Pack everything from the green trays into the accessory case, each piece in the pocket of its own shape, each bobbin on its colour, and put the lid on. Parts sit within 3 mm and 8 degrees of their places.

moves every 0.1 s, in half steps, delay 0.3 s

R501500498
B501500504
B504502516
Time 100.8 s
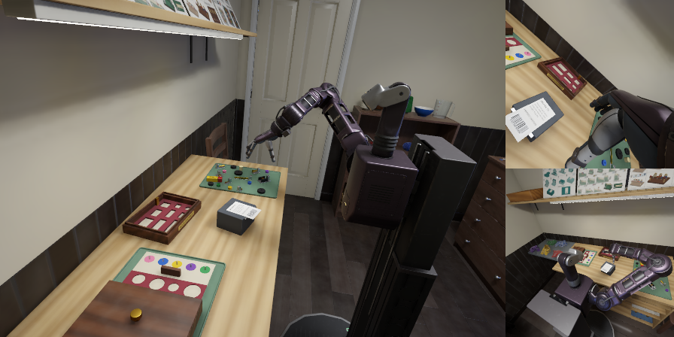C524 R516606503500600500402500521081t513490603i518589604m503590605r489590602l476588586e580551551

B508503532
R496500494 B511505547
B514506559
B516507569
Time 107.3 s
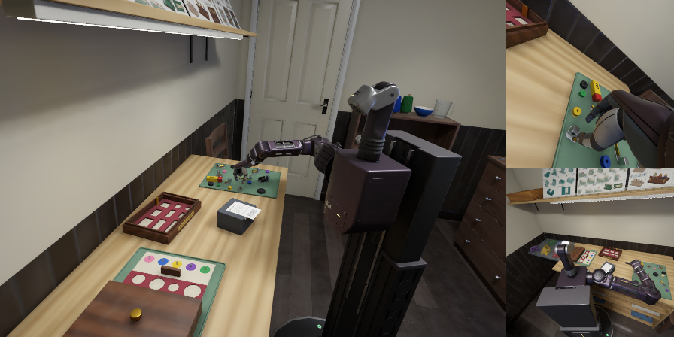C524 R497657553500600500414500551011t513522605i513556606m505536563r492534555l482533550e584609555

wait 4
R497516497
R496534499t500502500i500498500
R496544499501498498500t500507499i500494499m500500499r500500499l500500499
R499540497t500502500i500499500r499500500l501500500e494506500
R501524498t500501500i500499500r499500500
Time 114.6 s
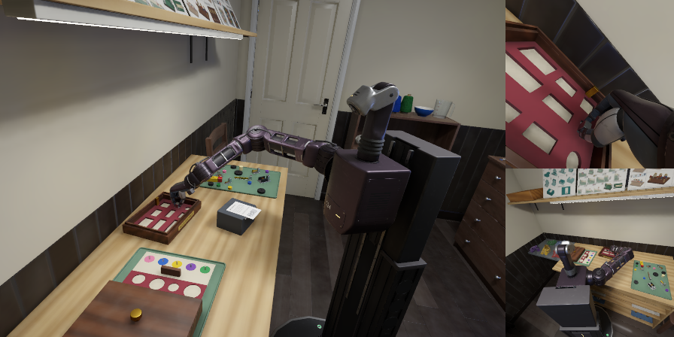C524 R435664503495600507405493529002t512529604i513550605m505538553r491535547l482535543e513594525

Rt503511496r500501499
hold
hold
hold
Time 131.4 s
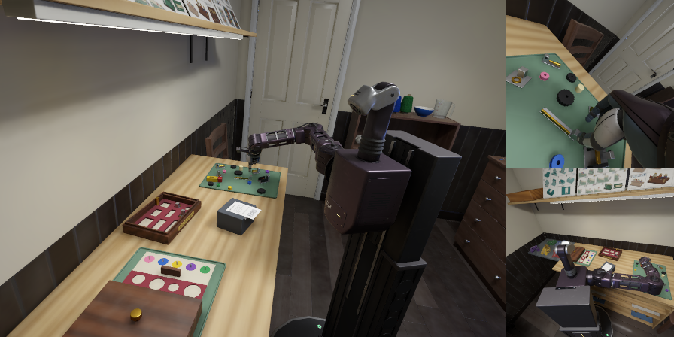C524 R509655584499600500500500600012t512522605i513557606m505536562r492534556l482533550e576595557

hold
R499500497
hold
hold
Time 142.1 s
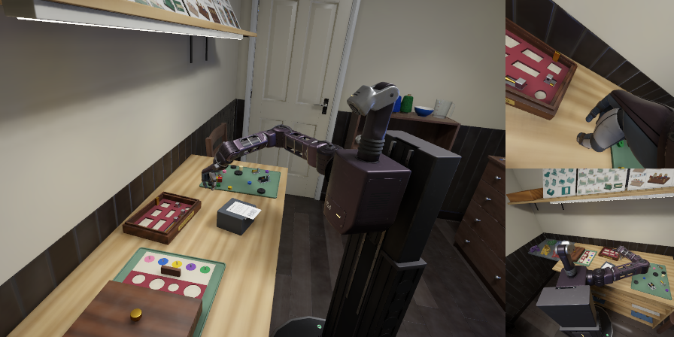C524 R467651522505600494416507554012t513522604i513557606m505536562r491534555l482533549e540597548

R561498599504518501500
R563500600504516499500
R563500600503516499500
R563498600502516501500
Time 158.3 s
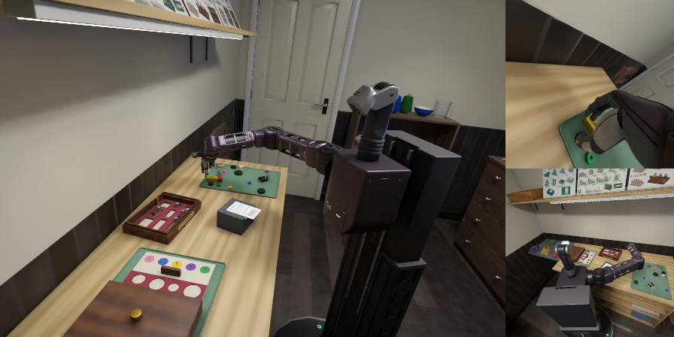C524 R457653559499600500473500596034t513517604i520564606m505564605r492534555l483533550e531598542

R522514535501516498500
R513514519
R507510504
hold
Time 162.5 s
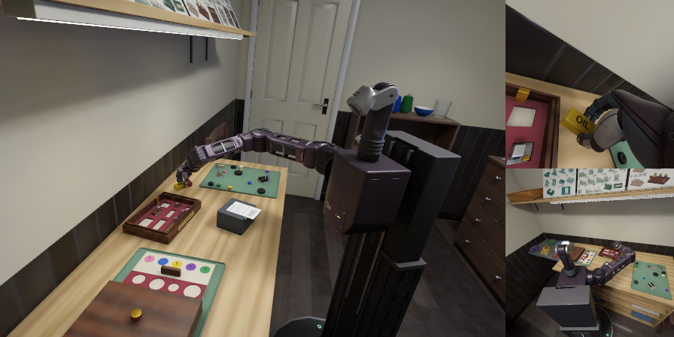C524 R436651519493599509434489574021t512522604i521555606m506556605r492534548l482534543e516597529

R482498380505466504500e469494447
R484500380506466502500
R484506385506464502500
R487516394504464501500t504515496m499494497r500501499
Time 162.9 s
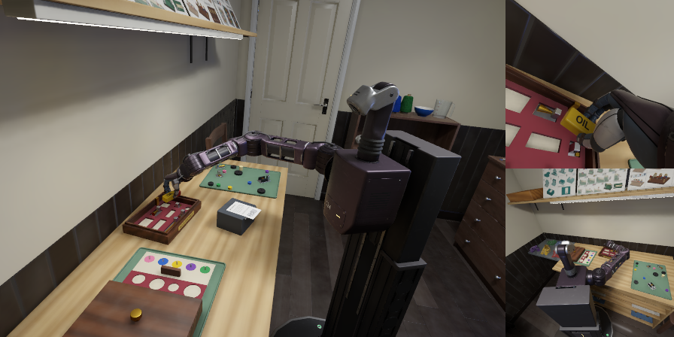C524 R430651496490599510419486556021t512522604i521555606m506556605r491535547l482535543e510598519

R490528410503468503500
R494538443503478503500
R498538474502488501500
R503528492500494500500t501515496m500496499
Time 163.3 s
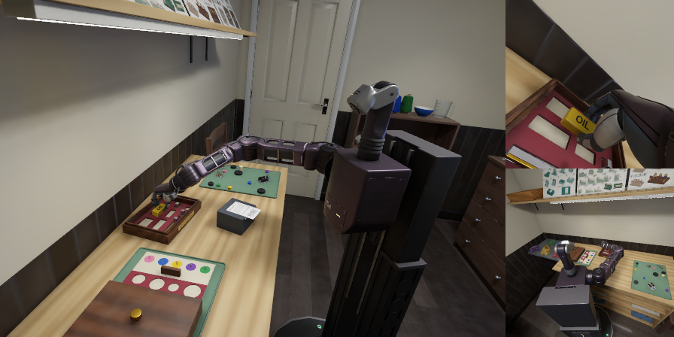C524 R427653474487599510408484535021t513522604i521555606m505556605r491536547l482535543e504599508

R503514499
hold
R503502499
hold
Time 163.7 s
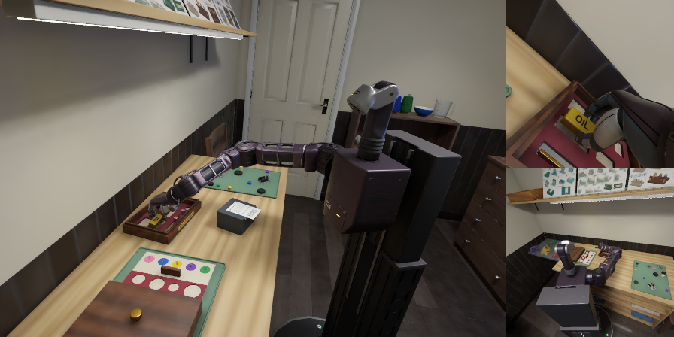C524 R426660469485598510405483527021t514521605i521555606m505556605r491536547l482535543e503603504

hold
hold
hold
hold
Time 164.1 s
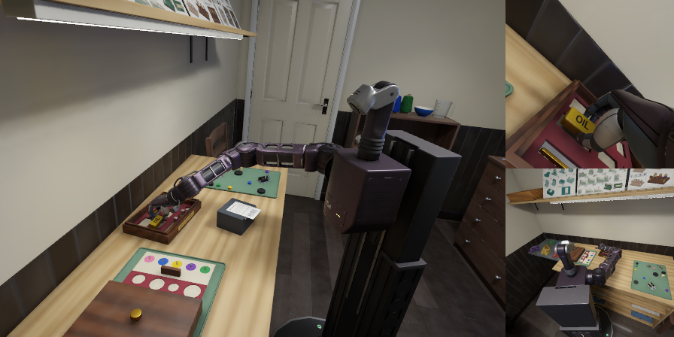C524 R426661469485598510405483527021t513522605i521555606m505556605r491536547l482535543e503604504

R502502501499502502500
R502506501497504501500
R502508501497504501500
R501506498
R504504495
hold
R506500494
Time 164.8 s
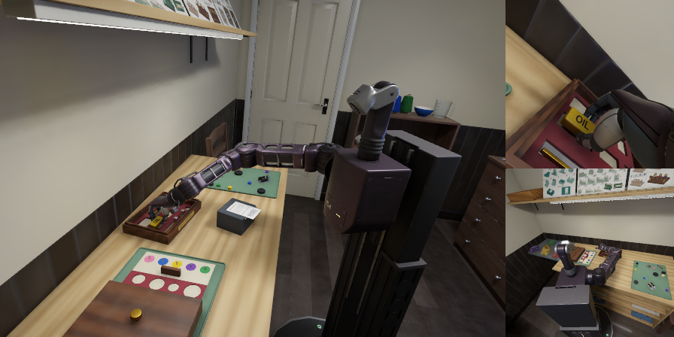C524 R426662469484598509406482529021t513522605i521555606m505556605r491536547l482535543e503604504

hold
R501502498496500494500
R500504500492500487500
R497506501489500483500
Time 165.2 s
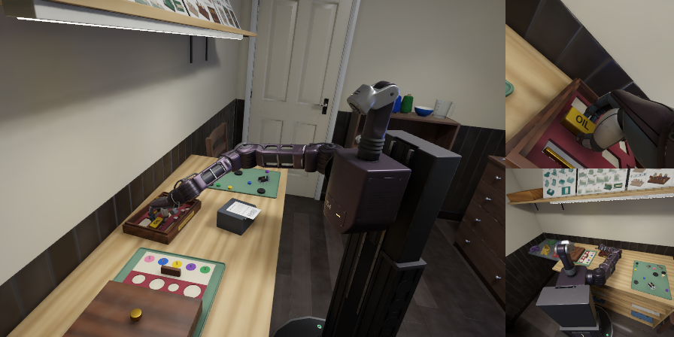C524 R426663469484598509406482529021t513522605i521555606m505556605r491536547l482535543e503605503

R497504501489500483500
R497504501490500486500t501514497i498489497m500494498
R499502502491500489500
R499500502
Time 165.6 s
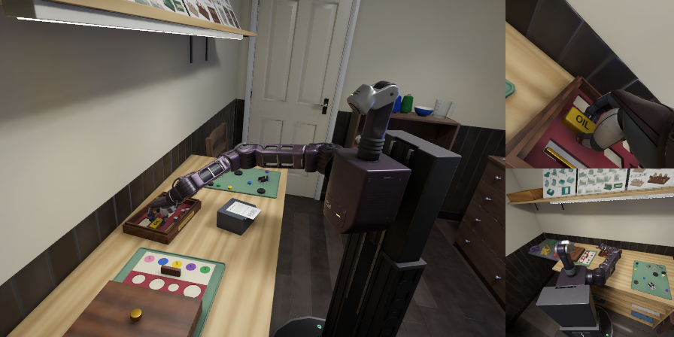C524 R426664469491599505405490530021t513522604i521555606m505556605r491536547l482535543e503605503

Re498492499
hold
hold
hold
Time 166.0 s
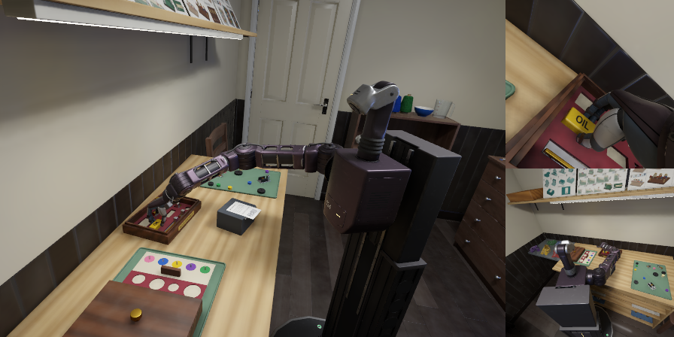C524 R425665469499600499405500530021t513521605i520555606m506556605r491536547l482535543e502605501

Rt501508498i499495498m500498499
Rt500501500i500501500m500499500
Rt500498500i500502500m500502500
Rt500496500i500504500m500504500
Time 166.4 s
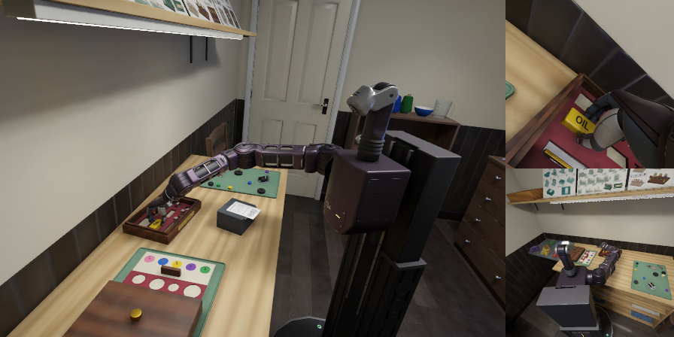C524 R425665469499600499405500530021t513521605i520554606m506556605r491536547l482535543e502604501

Rt500495500i500507500m500507500r500500501l500500501
Rt500497499m500505500r500498505l500499503
Ri500503499m500502500r500499504l500499502
Rt500501500r500498504l501498504
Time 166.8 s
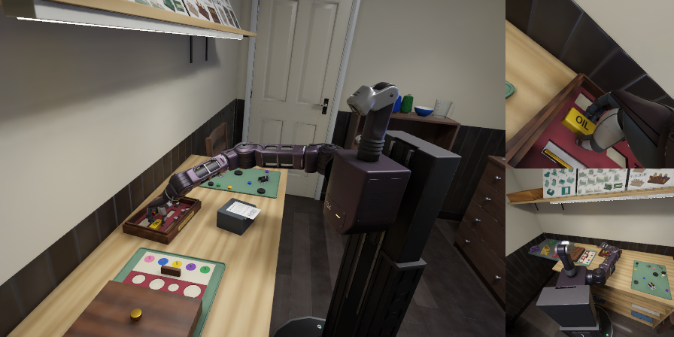C524 R425665469499600499405500530027t513518605i520558606m506558605r491536547l482535543e502604501

R503488499t500501500i500499500r500499504l500500503
R503468499r500499504
R503448499r500501503l500500501
R503438499r500500502l500500501
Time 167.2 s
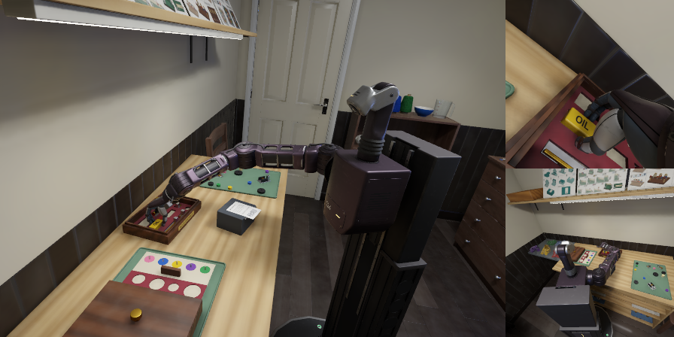C524 R425665469499600499405500530033t513516604i520562605m506562605r492534551l482533547e502604501

R503448499r500500501
R503472499
Rl501500501
Rl501499501
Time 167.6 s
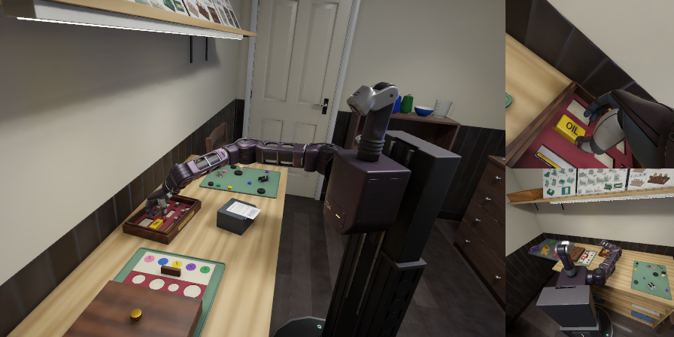C524 R425655469499600499405499530032t513517604i520561605m506562605r492534555l482534549e502600503

R503498499
B500499500
B501491499
B503478497
B504466496
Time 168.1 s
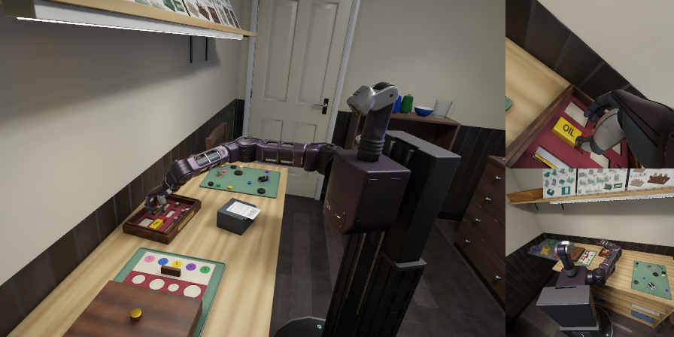C524 R425653469499600499405500530032t513517604i520561605m506562605r492534556l482533550e502599503

B505463496
B504468496
B502482498
hold
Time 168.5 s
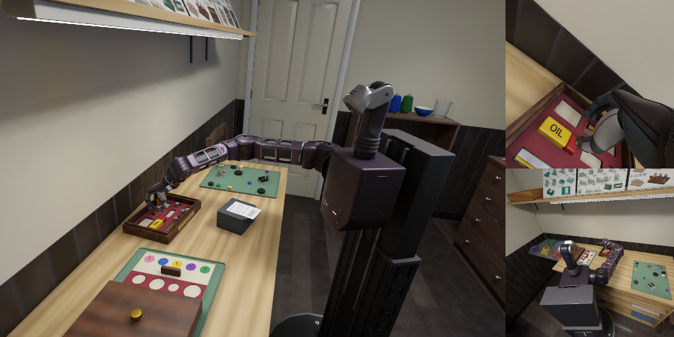C524 R423653477499600499405499531032t513517604i520561605m506562605r492534556l482533550e500599512

hold
hold
hold
hold
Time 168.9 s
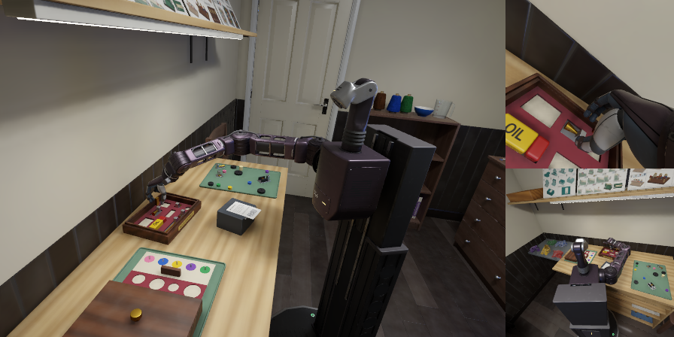C524 R419653488499600498405500531032t513517604i520561605m506562605r492534556l482533550e497599521

hold
hold
hold
hold
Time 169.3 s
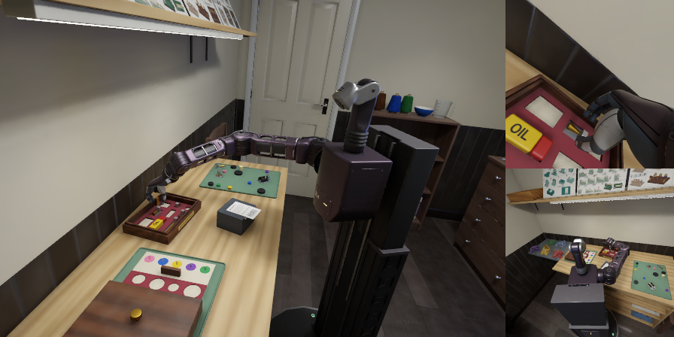C524 R420653487499600499405500531032t513517604i520561605m506562605r492534556l482533550e497599520

hold
R515498518
R528498541
R544498570500502500500
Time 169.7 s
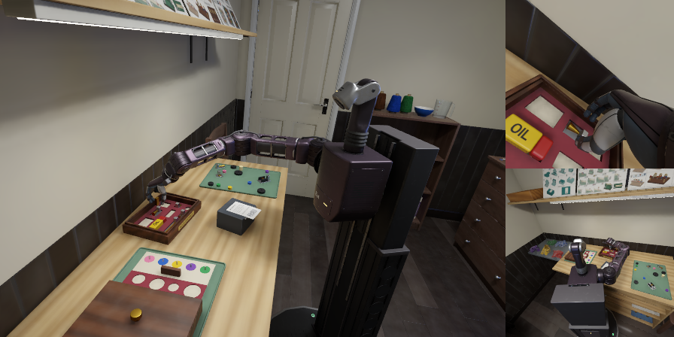C524 R420653487499600499405500531032t513517604i520561605m506562605r492534556l482533550e497599520

R555498586
R562498597500502500500
R564498598500502500500
R564498598501502498500
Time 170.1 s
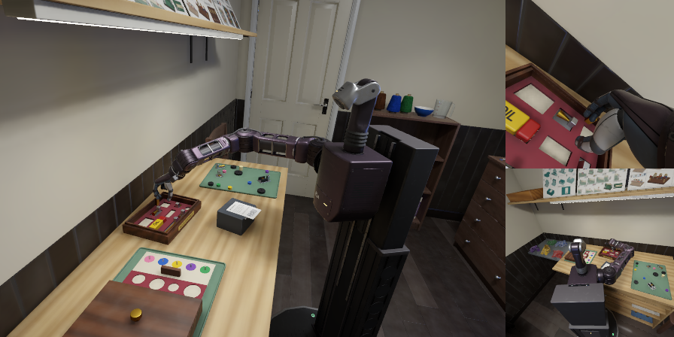C524 R425653497499600499405499532032t513517604i520561605m506562605r492534556l482533550e501599529

R563498600501502498500
R563498602501502498500e578488575
R563498600
R562498597501502498500
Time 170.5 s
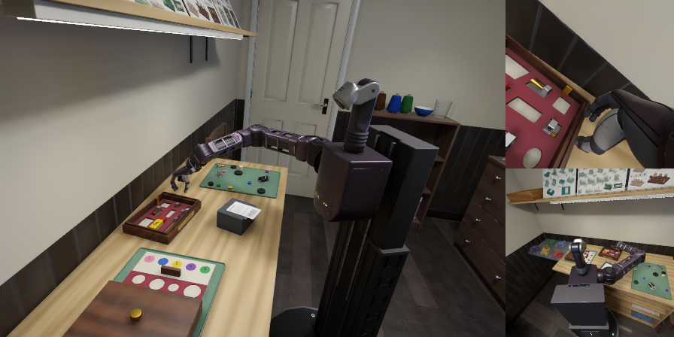C524 R438653516499600499406499533032t513517604i520561605m506562605r492534556l482533550e513598547

R563500600501504498500
R563500600
R563500600
R562498597500502500500
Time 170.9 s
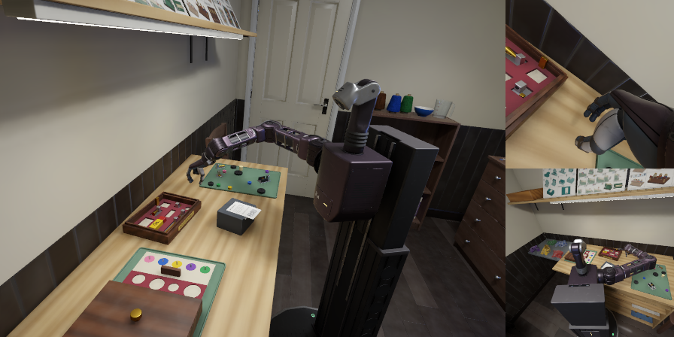C524 R450653536499600499406500535032t513517604i520561605m506562605r492534556l482533550e529597561

R561498599
R561498599500504500500
R561500599
R561500599503502499500
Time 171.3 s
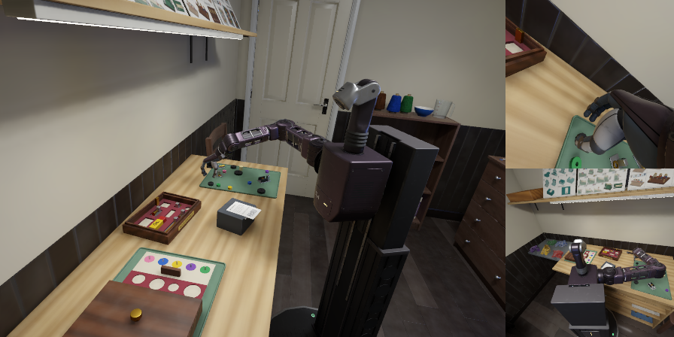C524 R462653556499600499407500536032t513517604i520561605m506562605r492534556l482533550e546596569

R561500599503502499500
R563498600e559498505
R561498599500502500500e551500505
R561498599500504500500e544502502
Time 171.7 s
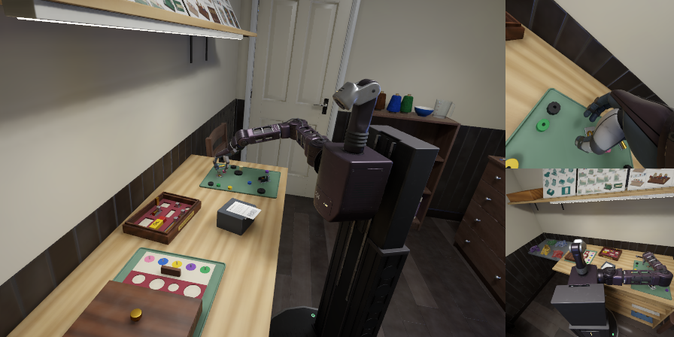C524 R475653576500600500407500537032t513517604i520561605m506562605r492534556l482533550e561595572

R560500598e535504497
R558504596
R553508586503502499500
R541512565
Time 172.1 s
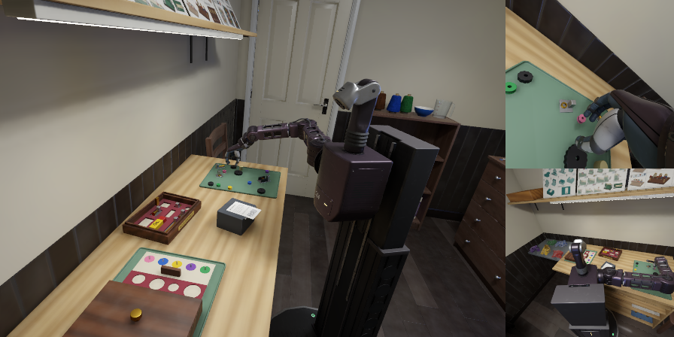C524 R487653596500600499408500539032t513517604i520561605m506562605r492534556l482533550e572594573

R526516541
R511514518500500500500
R503508505
R501504498
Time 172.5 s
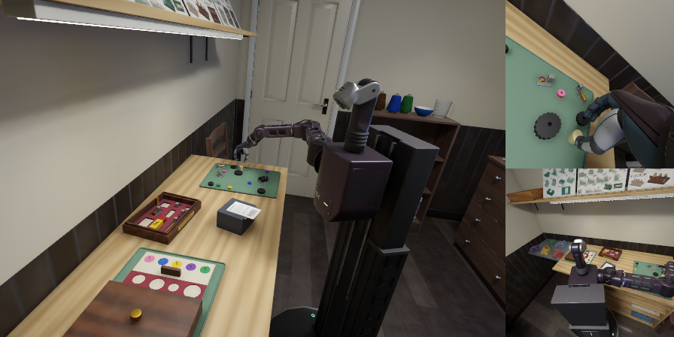C524 R497655612500600500409500540032t513517604i520561605m506562605r492534556l482533550e576596573

R499502496
hold
hold
hold
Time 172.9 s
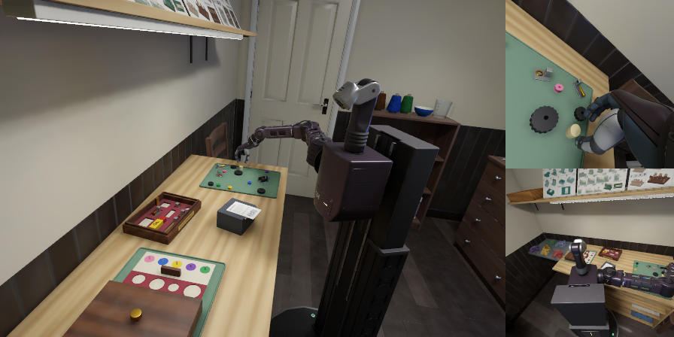C524 R498657614500600500408500540032t513517604i520561605m506562605r492534556l482533550e575597573

hold
hold
R497500495
R496500494
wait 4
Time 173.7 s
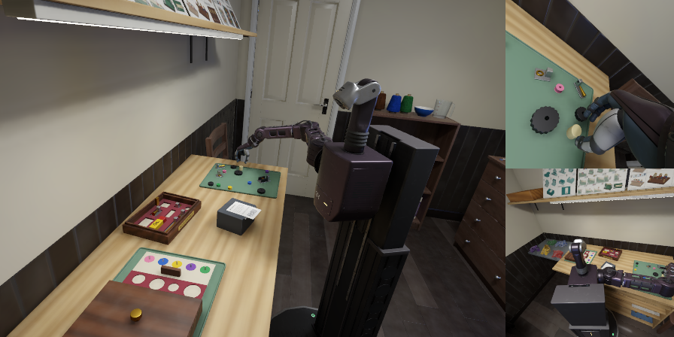C524 R497657613500600500409500540032t513517604i520561605m506562605r492534556l482533550e575597573

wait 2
R501516498
R501534498i500499500m499499500
R501544498t500505499i499497499m499498499r500500499
R501538498t500503500i500497500m500497500r500501500
R499524496t500504500i499498500m500499500r500500499
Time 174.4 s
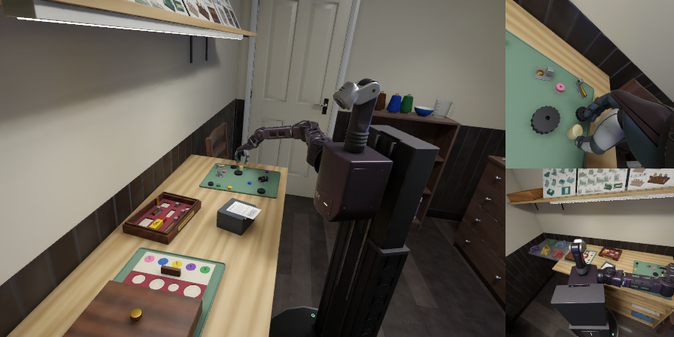C524 R497659613500600500408500540032t513517604i520561605m506562605r492534556l482533550e575597573

Rt500506499i500497500m500498500r500500498l500500498
Rt500501500i500499500m500499500r500500501l500500501
R501498498t500503500i500495500m500496500r500500501l500500501
Rt500502501
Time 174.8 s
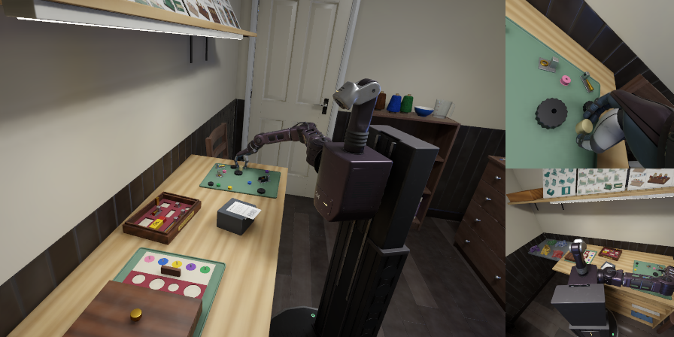C524 R497666613500600500408500540026t513521604i520558605m505559605r492534555l482533550e573598573

Ri500495500m500496500
Rt500503500m500496500
Rt500499500i500500499m500496501
Rm500496501
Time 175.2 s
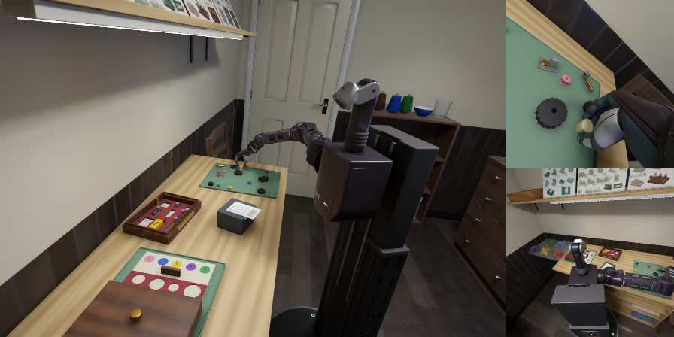C524 R497666614500600500409500540019t513524604i520555605m505556605r492534556l482533550e572598573

Rt500504499i500497500m500500499
Rt501510498i499495500m500499499r500500498l500500498
R499494496t500508499i500496500m500500499
R499474496500498500500m500499499r500500497
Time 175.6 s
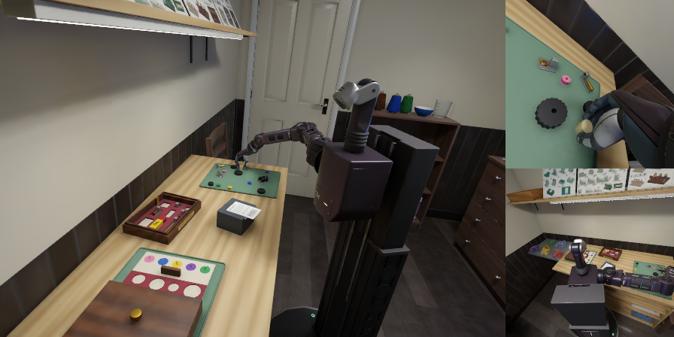C524 R497666614500600500409500540018t513522605i520554605m505553606r492534556l482533550e572598573

R496450492501494498500t501505499m500498499l501500498
R484430473501484496500r500500498
R465422448501476496500r500500498l501500498
R448440423499470496500t501506498i499496498
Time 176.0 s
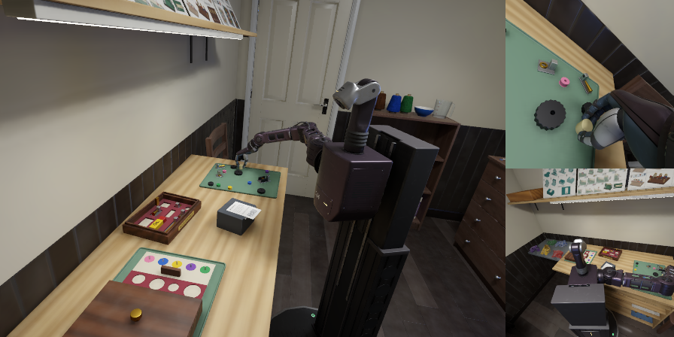C524 R497663613500600500408500540016t512525605i521553606m505554605r492534553l482533548e573598573

R437464407500470494500t501507498i499495498r500501498
R430486400500472494500t501509498i499494499m500496499l500501499
R429496398501474496500i499494499r500501498
R430498396501474498500l500501499
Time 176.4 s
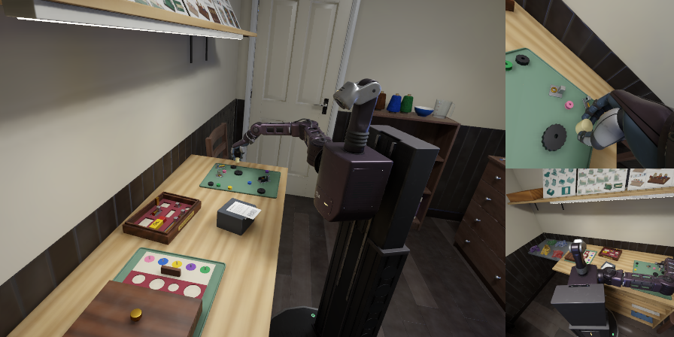C524 R490650603503600500403502524016t513525605i520553605m505554605r492533551l483533546e573595573

R435498393499474496500
R437498392499476496500
R440500391499476496500t502509498r500501499l500501499
R445500388499476496500
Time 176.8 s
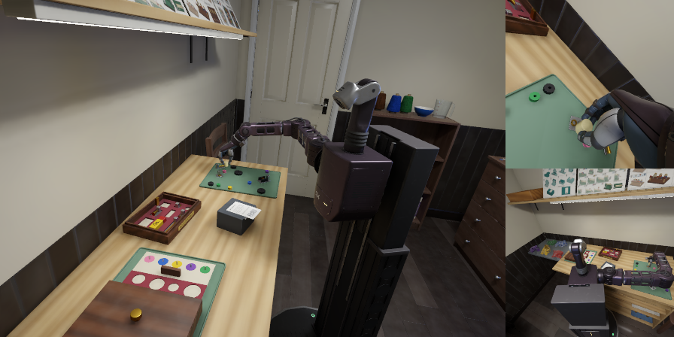C524 R476649583505600502400505506015t512525605i521553606m505553605r492535549l482534545e564594573

R449500388499474496500
R453500385501474498500
R457498384501474498500
R461498383501476496500e433500473
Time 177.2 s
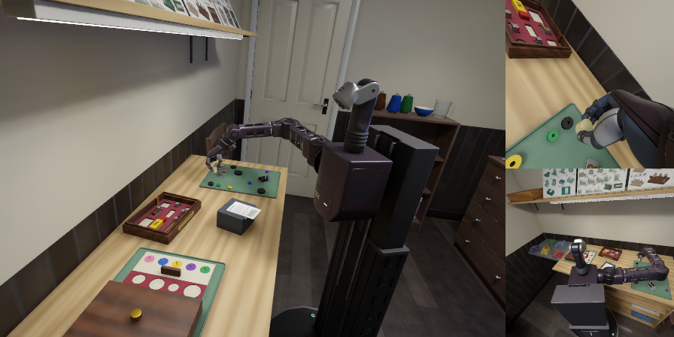C524 R465649562509600503401509490015t513525605i521553606m505553605r492535549l482535544e551595570

R466498383499476496500e432496469
R467500379499474496500e428496463
R469500380499474496500e429496459
R471502380501474496500e428498450
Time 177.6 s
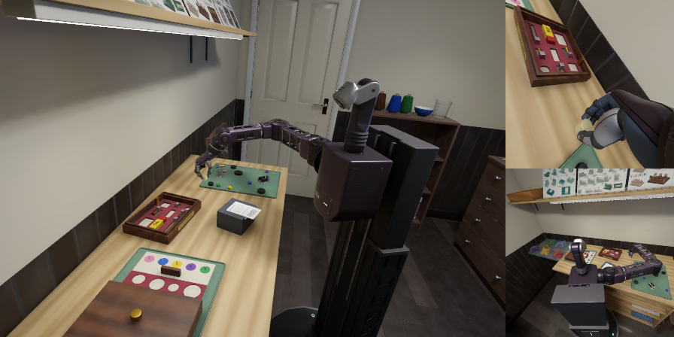C524 R456649540510599505404511473015t513525605i521553606m505553605r492535549l482535544e538596566

R472508383501474496500
R475528394499472496500
R478546408499472496500
R488552443499480497500
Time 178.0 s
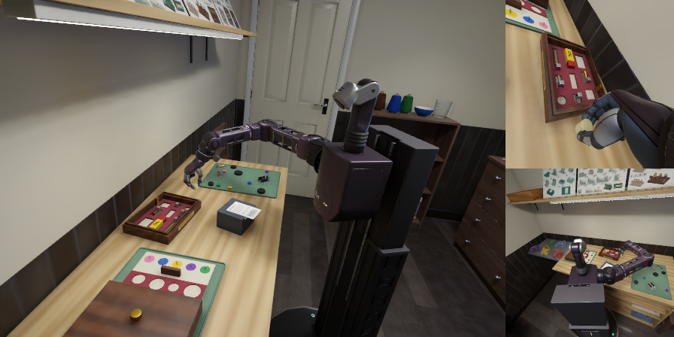C524 R450650516512599508411514456015t513525605i521553606m505553605r492535549l482535544e524595557

R496544473500490500500
R501528496t501508498i498493498m500497499
R502514501
R503506499
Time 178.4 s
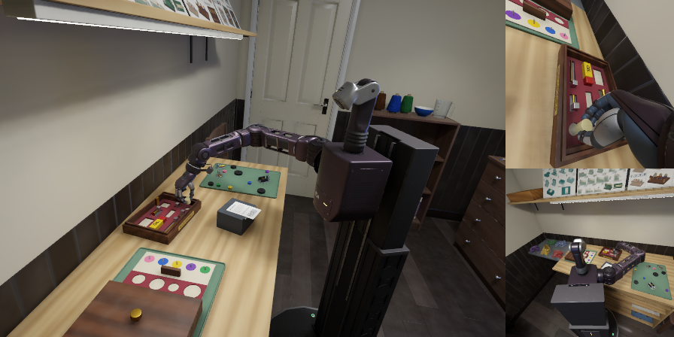C524 R446658501514599510420517443015t513525605i521553606m505553605r492535549l482535544e513598547

hold
R503500499
hold
hold
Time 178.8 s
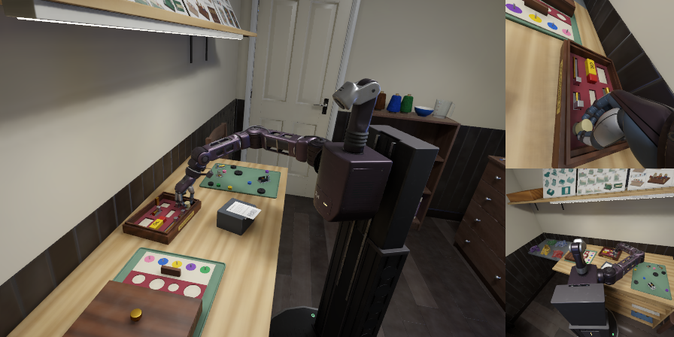C524 R446662501514599510420517442016t513525605i520553606m505553605r492535549l482535544e512600546

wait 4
R504498499
hold
hold
hold
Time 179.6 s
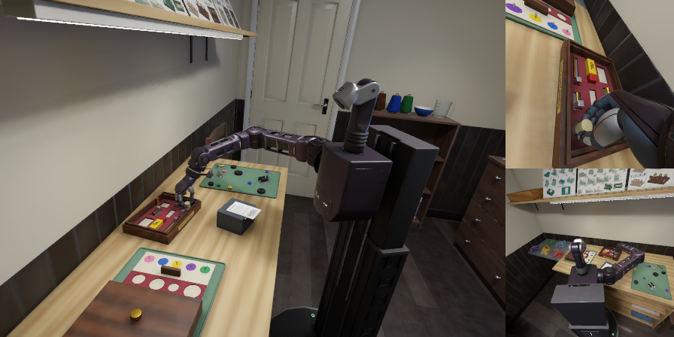C524 R446662501513599510420517442016t513525605i520553606m505553605r492535549l482535544e512600546

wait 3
R503502499
R503504497498498499500
R501506496
R501506498
R501504498
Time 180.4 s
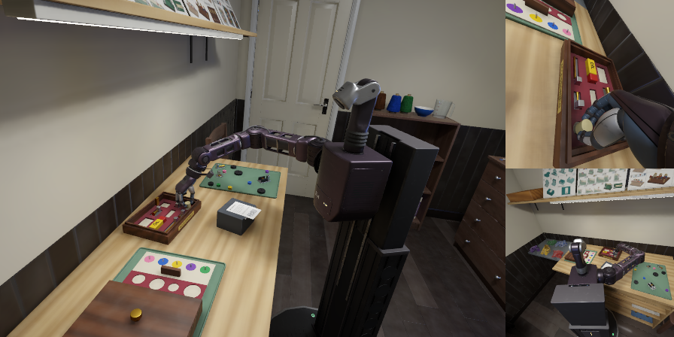C524 R446662501513599510420517442016t513525605i520553606m505553605r492535549l482535544e513600547

R499502496
hold
hold
R503500499499500502500
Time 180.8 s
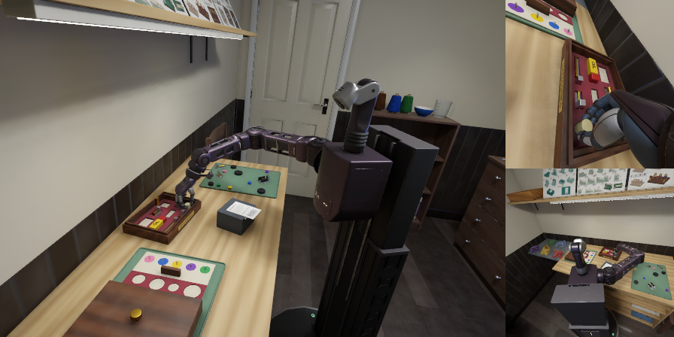C524 R446663501514599509421516442016t513525605i520553606m505553605r492535549l482535544e512601546

R503502499499500504500
R502504501
R502502501499500502500
R503502499
